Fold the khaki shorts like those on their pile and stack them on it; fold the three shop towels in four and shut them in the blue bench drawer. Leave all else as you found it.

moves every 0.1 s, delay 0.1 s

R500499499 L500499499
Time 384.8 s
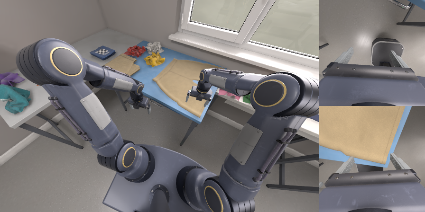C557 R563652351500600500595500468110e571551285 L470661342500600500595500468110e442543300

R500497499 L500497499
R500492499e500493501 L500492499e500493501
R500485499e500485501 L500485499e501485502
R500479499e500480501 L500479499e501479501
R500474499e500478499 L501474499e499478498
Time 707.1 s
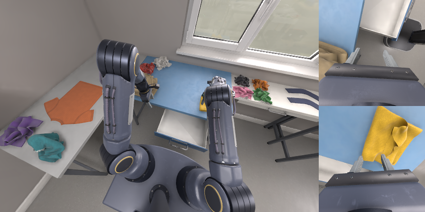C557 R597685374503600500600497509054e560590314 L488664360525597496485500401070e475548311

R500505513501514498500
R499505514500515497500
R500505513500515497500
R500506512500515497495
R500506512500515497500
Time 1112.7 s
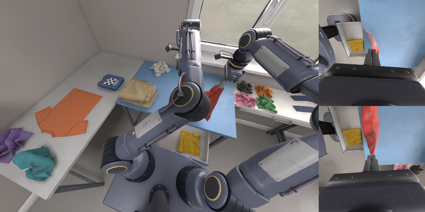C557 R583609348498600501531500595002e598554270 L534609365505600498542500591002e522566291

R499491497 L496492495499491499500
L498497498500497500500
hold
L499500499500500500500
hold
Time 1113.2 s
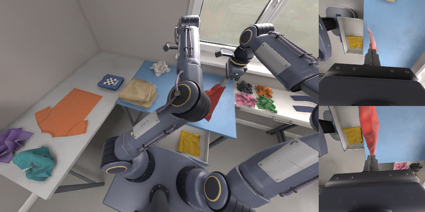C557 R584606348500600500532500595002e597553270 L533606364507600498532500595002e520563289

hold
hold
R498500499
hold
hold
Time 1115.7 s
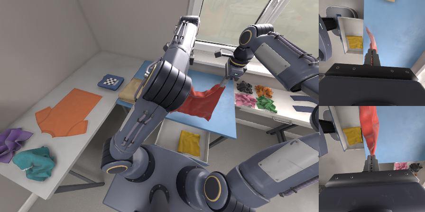C557 R583607348500600500531500595002e597553270 L533606364507600497532500595002e505550291

Le478491510
Le485495508
L499499499
R499499499
hold
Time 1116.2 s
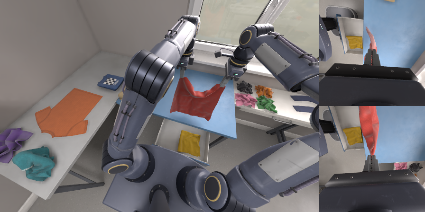C557 R583606348500600500531500595002e597553270 L533606364507600497532500595002e496546294

hold
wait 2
R502500492 L492501495
R504502484 L485502490
R505503480 L482502487
R504503480 L482503487
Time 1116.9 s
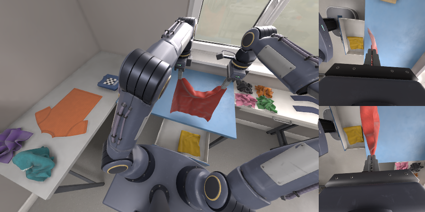C557 R585607343500600500531500595002e597552267 L529607362507600497532500595002e494545292

R504504481 L484505488
R502505482 L486506487
R500506482 L487506486
R499506481 L488505485
R498506481 L489506485
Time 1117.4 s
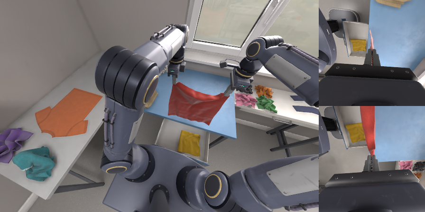C557 R586611333500600500531500595002e598548255 L521610354507600498532500595002e486539285

R496507482 L490507483
R494508481 L492508481
R493508479 L493509480
R493509478 L492510478
R493510479 L492511478
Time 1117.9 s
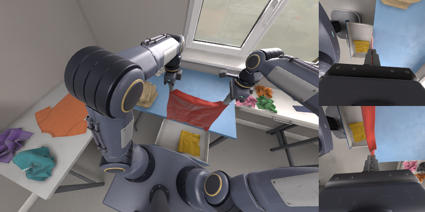C557 R584616323500600500532500595002e596544246 L517615345507600498532500595002e479536278

R493512482 L494511483
R495513486 L495512487
R497513492 L496514491
R498513496 L498514495
R499516497 L499515497
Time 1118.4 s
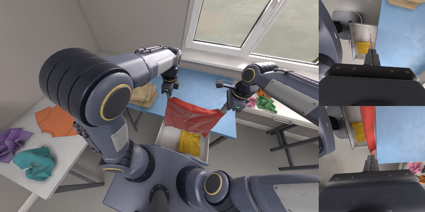C557 R582623317500600500531500595002e594543243 L515622339507600498532500595002e477536276

R499517497 L499517498
R499517498e507504505 L499518498
R499517498 L499517498
R499510499 L499510499
hold
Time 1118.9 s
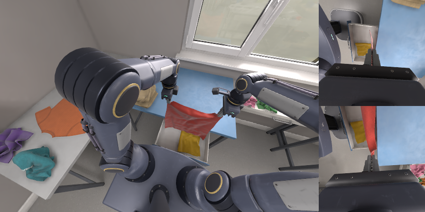C557 R582632316499600500531500595002e597545245 L515631338506600497532500595002e480536277

R499499499
hold
L499500499
hold
R499499500
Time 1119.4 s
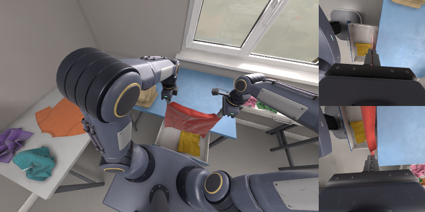C557 R582631316500600500532500595002e597545245 L515631338507600497532500595002e480536277

R500499500 L499499499
hold
hold
hold
hold
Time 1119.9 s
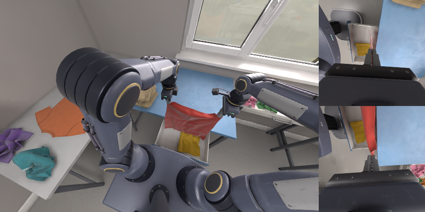C557 R582631316500600500532500595002e597545245 L515631338507600497532500595002e480536277

hold
hold
hold
hold
hold
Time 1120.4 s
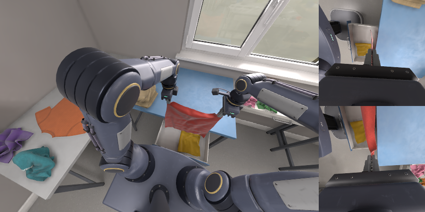C557 R582631316500600500532500595002e597545245 L515631338507600497532500595002e480536277

hold
hold
hold
hold
hold
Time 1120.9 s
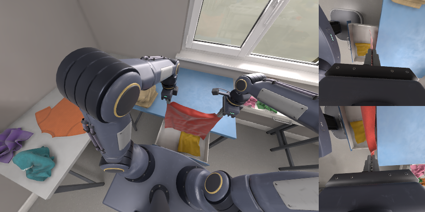C557 R582631316500600500532500595002e597545245 L515631338507600497532500595002e480536277

hold
hold
hold
hold
hold
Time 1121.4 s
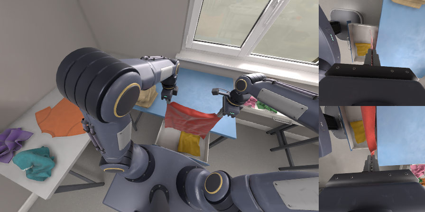C557 R582631316500600500532500595002e597545245 L515631338507600497532500595002e480536277

hold
hold
hold
R502503507501500499500 L502503508501500500500
R505506515502500499500 L504506516502500499500
R507508520503500499500 L505508520503500499500
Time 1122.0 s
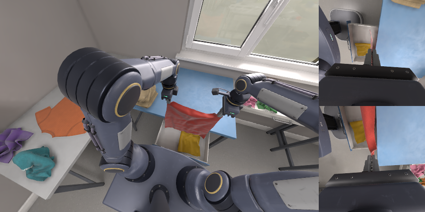C557 R583632318500600501532499595002e597545246 L516632340507600498532500595002e481537279

R506508520503500499500 L505508520503499499500
R506508518503500499500 L505508519503499499500
R506508519504500499500 L505508519503500499500
R506508519504500499500 L506508519503500499500
R506508519503500498500 L505508519503500498500
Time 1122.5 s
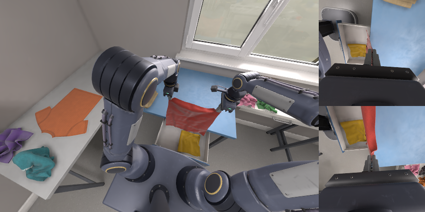C557 R587637329502600506531493595002e601550255 L519637351508600503531494595002e489541286

R506509519503500498500 L505509519504500498500
R506508519504500499500 L505508520504500499500
R506508519504500499500 L506508519503500499500
R506508519503500499500 L506508519503499499500
R505509519503500499500 L505509519504499499500
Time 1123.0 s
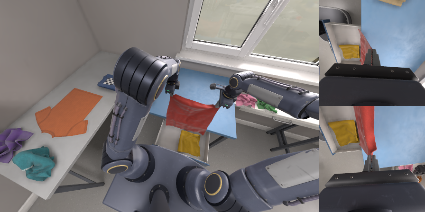C557 R590642340504599512531488594002e604554263 L522642362510599509531488595002e494545293

R505508519504500499500 L506509519504500499500
R506509519504500498500 L506509519504500498500
R506509519504500498500 L505509519
R505509519504500499500 L505509518503500499500
R505510519503500499500 L506510519504500499500
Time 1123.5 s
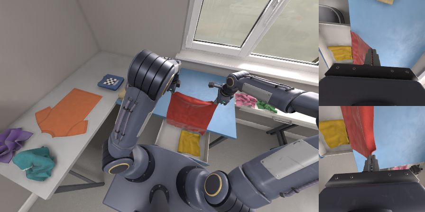C557 R593647349506598517531482593002e605558269 L526646371512598514530483594002e497549299

R506510518503500499500 L506510519504500499500
R505511518504500499500 L505511518503500499500
R505512518503501499500e504514514 L505512518503499498500e510514513
R505513518503501499500 L505513518503499498500e510515513
R506513518503500499500 L505513518503500499500e507515514
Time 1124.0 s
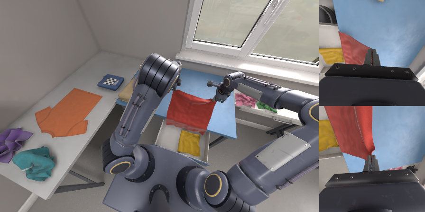C557 R597654361507597523531476592002e606566278 L529654383514597520528476593002e502557307

R506513517503500499500 L505513517503500499500
R505512518503500499500 L505513518503500499500
R505512518503500498500 L505512517503500499500
R505511518503500498500 L505511518503500499500
R505510518503500499500 L505510518503500499500
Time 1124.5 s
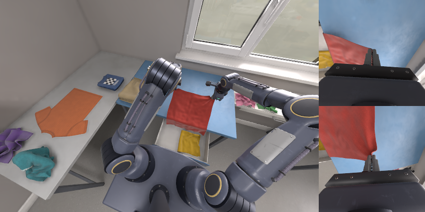C557 R600661371509596527530471591002e606573285 L533661393515596525528472592002e505564314

R505508517503500499500 L505509518503500499500
R505508517503500499500 L506508518503500499500
R505507518503500499500 L505507517
R506507518503500499500 L505507517502500499500
R506507518503500499500 L505506518503499499500
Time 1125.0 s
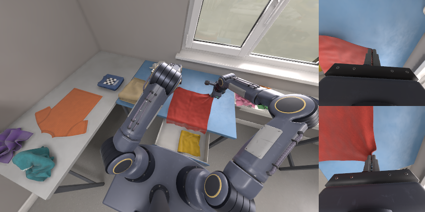C557 R603666380510594531530467590002e606578290 L536665402516594529528468590002e507571319

R505506518 L506506518503499499500
R505504518502500499500 L505505519503500499500
R505503519503500499500 L505503519
R506502520503500499500 L506502520502500499500
R506502519503500499500 L506502519503500499500
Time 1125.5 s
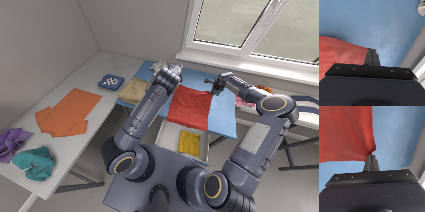C557 R607669391512593535529463588002e603588297 L539669413517593533527464589002e508582326

R504500512 L503501512
L501499504
R499498499
hold
hold
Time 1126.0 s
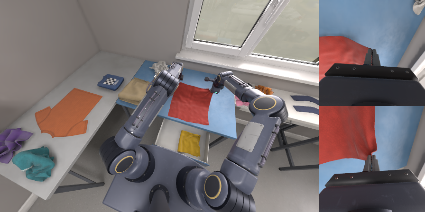C557 R609670396512592537529461587002e603590299 L541669418518592535527461588002e508585328

hold
hold
R497496492501500500500 L496496490
R495493484 L494494481501500499500
R495492480502500499500 L494492476502500499500
R496494481502500499500 L494494476502499499500
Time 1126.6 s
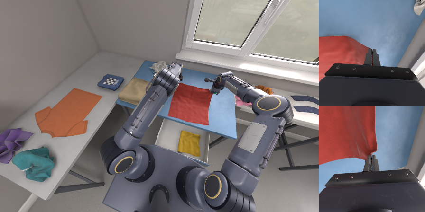C557 R607668391512591538529460587002e604584295 L540668413519591536526460588002e507577323

R495497481502500499500e507487487 L494496477502500499500
R495497480502500499500e506487487 L494497477502500499500
R494497480502500500500 L493498477503500500500
R494498480503500500500 L493498477503500500500
R495499480503500499500 L494498477502500499500
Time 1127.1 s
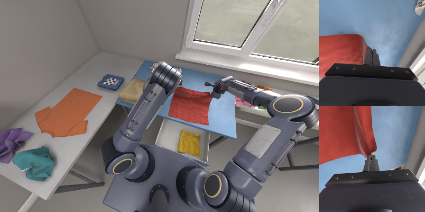C557 R605667383514590542528456585002e606578289 L537667402520590540526456586002e506569317

R494499479502500499500 L494499477502499499500
R494500479502500499500 L493501477503499499500
R494502478503500499500 L493502476503500499500
R494504477503500500500 L493504476503500499500
R494505476504500500500 L493506475503500499500
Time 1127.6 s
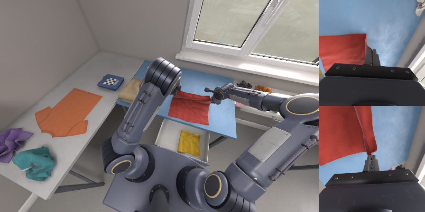C557 R603668371515587547528451583002e604567282 L534667389521587545524451584002e503559310

R494507477504500500500 L494508475503500499500
R494508477504500500500 L494509477503500499500
R494509478504500500500e493493499 L494509479503499499500
R494510479504500500500 L494510479503499499500
R495511481504500500500 L495510481504500499500
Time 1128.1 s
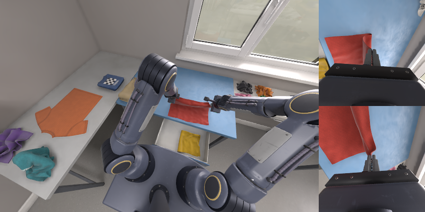C557 R600672359515583553528445579002e601562279 L531672377523584550523446581002e499556310

R495512483504500500500 L495511482504500499500
R495512485505501500500 L495512484504500498500
R496512486505500500500 L495513485504500498500
R496512486505500500500 L495514486504500499500
R496513487505500500500 L496514486504500499500
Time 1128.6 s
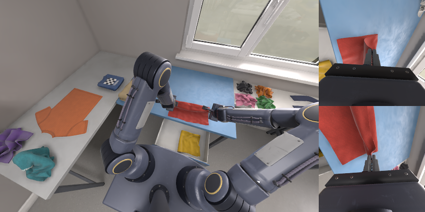C557 R598679350515579559528439574002e614572274 L528679368524579556521439576002e496559315

R496513488505500499500 L496513487504499498500
R496513489504500499500 L496513488503499498500
R496512490504501500500 L497513490503500499500
R497511491504501500500 L497512491503500499500
R497510491503500500500 L497511491503500499500
